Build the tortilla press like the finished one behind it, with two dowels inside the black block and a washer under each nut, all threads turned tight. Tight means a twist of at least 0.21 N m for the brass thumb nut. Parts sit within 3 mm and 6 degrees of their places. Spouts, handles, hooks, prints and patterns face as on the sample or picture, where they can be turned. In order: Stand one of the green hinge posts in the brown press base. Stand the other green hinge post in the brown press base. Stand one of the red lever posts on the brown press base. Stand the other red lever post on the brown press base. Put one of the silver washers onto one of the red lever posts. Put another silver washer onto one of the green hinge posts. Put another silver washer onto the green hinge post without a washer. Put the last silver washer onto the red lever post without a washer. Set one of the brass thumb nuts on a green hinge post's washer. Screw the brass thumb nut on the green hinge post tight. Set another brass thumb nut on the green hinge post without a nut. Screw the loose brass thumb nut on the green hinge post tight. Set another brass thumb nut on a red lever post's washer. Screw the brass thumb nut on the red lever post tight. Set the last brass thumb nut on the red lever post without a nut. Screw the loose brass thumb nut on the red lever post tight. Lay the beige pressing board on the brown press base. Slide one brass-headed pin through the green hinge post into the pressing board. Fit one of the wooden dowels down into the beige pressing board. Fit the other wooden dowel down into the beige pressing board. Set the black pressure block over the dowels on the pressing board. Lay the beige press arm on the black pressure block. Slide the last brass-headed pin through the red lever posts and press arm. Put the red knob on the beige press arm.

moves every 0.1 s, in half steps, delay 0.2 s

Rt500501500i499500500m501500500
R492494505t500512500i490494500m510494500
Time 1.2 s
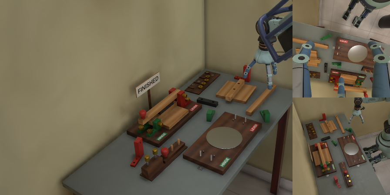C531 R615709616500600501418500443142t500418647i571541647m429541647e654635540

R483488513500498500500
R467506522500494500500t500510499i491495499m509495499
R449538532500490500500t500507499i491495499m509495499
R436562540500486500500t500506500i490495500m510495500
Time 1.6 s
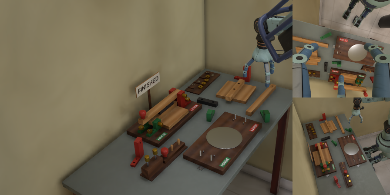C531 R611708619500600501419500442123t500430647i560535647m440535647e653636544

R428574546500480500500t500505500i490494500m510494500
R424578549500474500500t500506500i489494500m511494500
R421580549501470503500t500507500i490494500m510494500
R421580549501470503500t500508500i490494500m510494500
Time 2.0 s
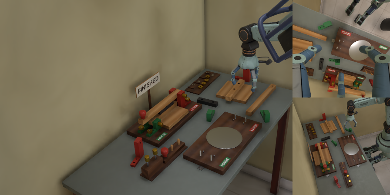C531 R595723629501600500428500430100t500438646i548528647m452528647e642641559

R424580549502470501500t500509500i490494500m510494500
R424578549502470501500t500509500i490494500m510494500
R425574547502472501500t500509500i490494500m510494500
R433570542502476501500t500511500i490494500m510494500
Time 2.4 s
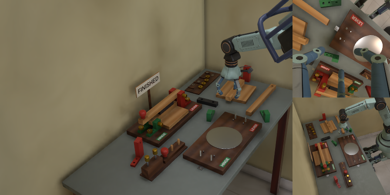C531 R578741639500600500446500416074t500448646i536521647m464521647e629651575

R439564540501482503500t500512500i495497500m505497500
R450554534501486503500t500512500i496497500m504497500
R460548526502490501500t500512500i497498500m503498500
R472544518502494501500t500503499i493496498m507496498
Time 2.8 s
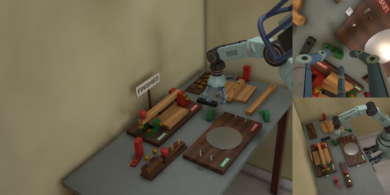C531 R564755648500600499459500409052t500462647i528516647m472516647e618665586

R485540509t500513496i479488492m521488492
R494528506t500505499i494497498m506497498
R499514502t500514496i488493494m512493494
Rt500497502i511506504m489506504
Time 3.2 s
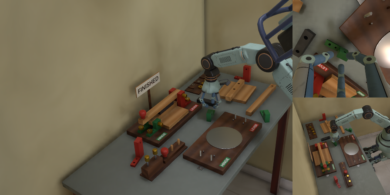C531 R560763650500600500462500408023t500474644i514508642m486508642e614671590

hold
R500500500
Rt500497501i505503502m495503502
hold
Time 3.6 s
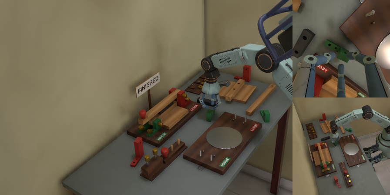C531 R560764650500600500462500408038t500472646i523513646m477513646e614671590

hold
R494512498
R489526498
R492532497
R498532499
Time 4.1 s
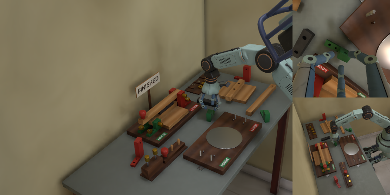C531 R559766650500600500462500408041t500471646i525514647m475514647e613672590

R500530500
R500522500
R500512500
hold
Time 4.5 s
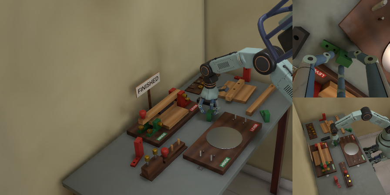C531 R559772650500600500462500408041t500471646i525514647m475514647e612675591

hold
hold
Rt500504500i495498500m505498500
hold
Rt500504500i495497500m505497500
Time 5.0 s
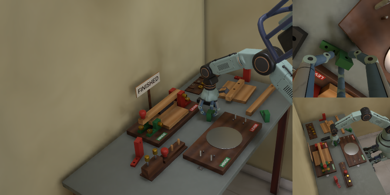C531 R559773650500600500462500408040t500472646i524514647m476514647e612675592

Rt500504501i495497500m505497500
Rt500504501i495497500m505497500
Rt500505500i495497500m505497500
Rt500506499i499500499m501500499
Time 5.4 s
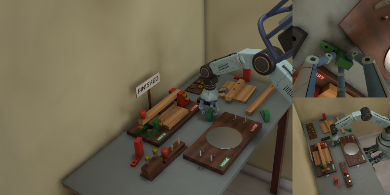C531 R559773650500600500462500408027t500478647i518511647m481511647e612675591

Rt500506499i500500499
Rt500505500
Rt500505500
Rt500503498i493496497m506496497
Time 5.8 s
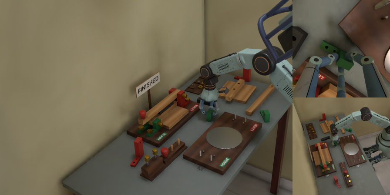C531 R559773650500600500462500408023t500484647i518510647m482511647e612675591

Rt500506496i486493494m513492494
Rt500510494i482490491m518489491
Ri484492491m517491491
R500486500i484492492m516492492
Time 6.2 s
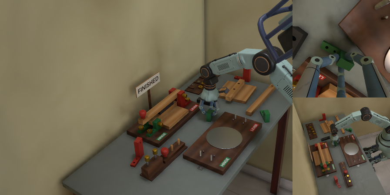C531 R559773650500600500462500408019t500485646i516509646m483509646e612675592

R498464499
R498448489500506500500
R494444475500518500500m516493492
R491456459500534500500
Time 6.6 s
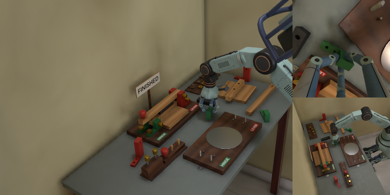C531 R558766649500600500460500408019t500485646i516509646m483509646e613672590

R488470445500554500500
R486482439500570500500
R485490441500576500500
R486492444498580499500
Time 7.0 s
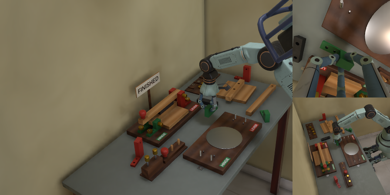C531 R556759638499600501428500430019t500485646i516509646m483509646e615664582

R488494448498582499500
R489494450500582500500
R490494453500580500500
R490494453500582500500
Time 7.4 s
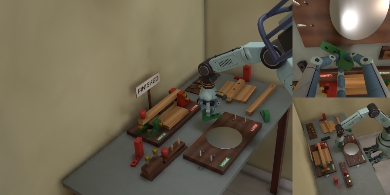C531 R554758626500600501401500485019t500485646i516509646m483509646e615659576

R490494456500584500500
R490494456500582500500
R490494456500580500500
R490494456500582500500
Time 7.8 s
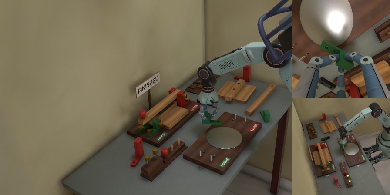C531 R551757616500600501411499546019t500485646i516509646m483509646e616656572

R490494456499582502500
R488494455499582502500i484493491
R490494453498580499500
R488494452498582499500
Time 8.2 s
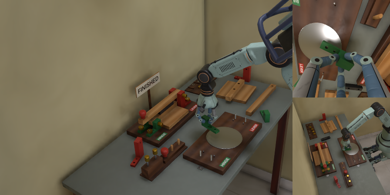C531 R549755606499600501454499589019t500485646i516509646m483509646e617654567

R489494450500582500500
R488494445500582500500
R487492442500580500500
R486494439500574500500
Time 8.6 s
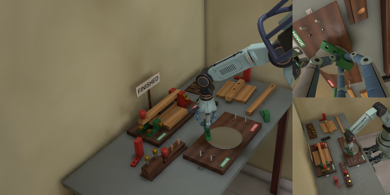C531 R547754594500600500515500599019t500485646i516509646m483509646e617652563

R486496436500564500500
R489506450500546500500
R493520470500526500500
R496524483499512502500
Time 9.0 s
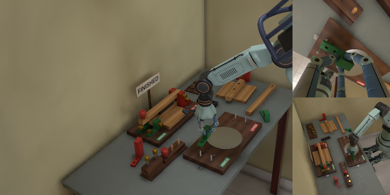C531 R544754581500600500559500581019t500485646i516509646m483509646e617650559

R499514494
Rt500511494i484494492m516493492
R499502502
hold
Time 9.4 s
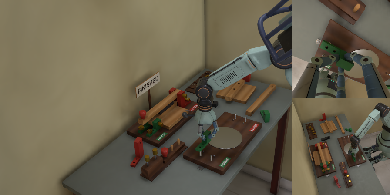C531 R544757579499600500563501578018t500485646i516509646m483509646e615651559

R500500500
hold
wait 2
R501502498504498498500
R503504495504496498500
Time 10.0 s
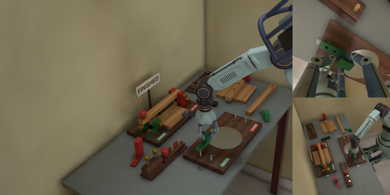C531 R543757579499600500563501578018t500486645i516509646m483509646e615651559

R503504495
R501504498
R500510500t500510495i484493492m517494492
R498518499
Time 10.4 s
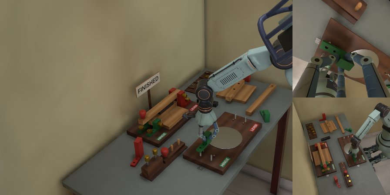C531 R544758579500600502561499579018t500486645i516509646m483509646e615651558

R500520500
R500518500
R500518500
R500520500
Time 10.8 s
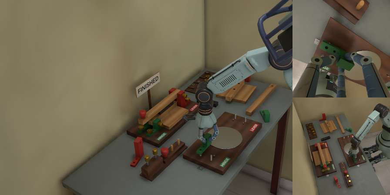C531 R544762579500600502561499579018t500486645i516509646m484510646e613652559

R500520500
R500518500
R500510500
hold
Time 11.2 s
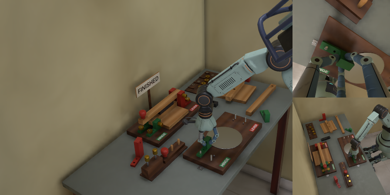C531 R544766579500600501561499579018t500486645i516509646m484510646e611654560

hold
Rt500505498i491496497m508496497
Rt500499500i499500500m501500500
Rt500498500i502501500m498501500
R500502500501500498500t500496500i503502500m497502500
Rt500489500i508505500m492505500
Rt500488501i509505500m491505500
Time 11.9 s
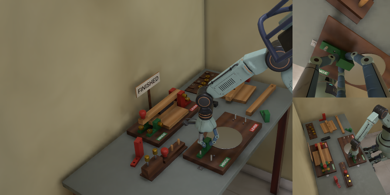C531 R544767579501600502561498579023t500483646i518510646m481511646e611654559

Ri505503500m495503500
hold
R500488500
R502466501
